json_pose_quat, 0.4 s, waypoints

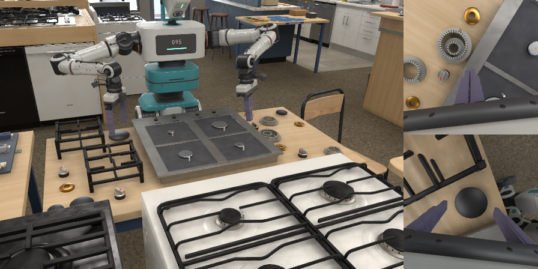R 336 -334 858, 0 0 -100, -85 53 0, 116. L 512 237 896, 12 10 -99, 64 -77 0, 1. Base. Camera 1798 -459 1529, -84 30 -45, 33 94 2
{"right": {"position": [0.336, -0.334, 0.858], "rotation": [0.002, -0.483, 0.875, 0.000], "gripper": 0.116}, "left": {"position": [0.512, 0.237, 0.896], "rotation": [0.027, -0.937, -0.342, -0.074], "gripper": 0.001}, "base": [0.000, 0.000, 0.000]}

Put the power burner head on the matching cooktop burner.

{"right": {"position": [0.336, -0.334, 0.859]}, "left": {"position": [0.540, 0.304, 0.885], "rotation": [0.006, -0.894, -0.448, 0.003], "gripper": 0.081}}
